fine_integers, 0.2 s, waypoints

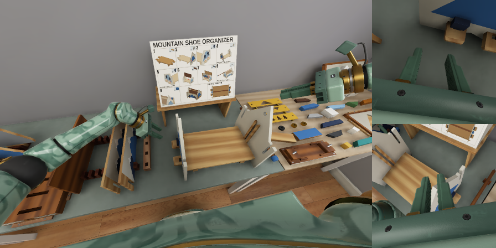R 398 -413 361, 54 54 -65, 71 -71 0, 12. L 500 49 110, -1 -57 -82, -100 1 1, 38. Base. Camera 127 -15 628, 61 -12 -78, -19 -98 0
39806,-41280,36083,-23966,-9894,-11034,1155,49981,4865,11026,18600,-18817,5772,3805,0,0,0

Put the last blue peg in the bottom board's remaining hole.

39790,-41279,36079,-23964,-9895,-11032,1155,52768,8554,9934,20367,-20581,3214,3805,56,40,0
